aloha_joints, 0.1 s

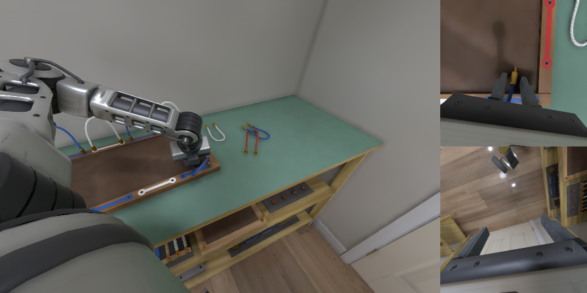R joints -2 134 6 132 -53 64 -109, 301 -290 1054, 0 0 -100, 56 83 0, 110. L joints 100 73 -124 124 -123 76 112, 378 362 876, 22 29 -93, 79 -61 0, 29. Torso joints 417. Base. Head 35 41. Camera 108 49 1298, 61 44 -66, 58 -81 0
[1.749, 1.271, -2.158, 2.167, -2.141, 1.321, 1.949, 0.26, -0.043, 2.344, 0.104, 2.301, -0.923, 1.113, -1.907, 1.00, 0.417, 0.000, 0.000, 0.000, 0.619, 0.722]

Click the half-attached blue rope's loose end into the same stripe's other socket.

[1.749, 1.271, -2.158, 2.167, -2.141, 1.321, 1.949, 0.00, -0.043, 2.345, 0.105, 2.301, -0.923, 1.113, -1.907, 1.00, 0.417, 0.000, 0.000, 0.000, 0.619, 0.722]
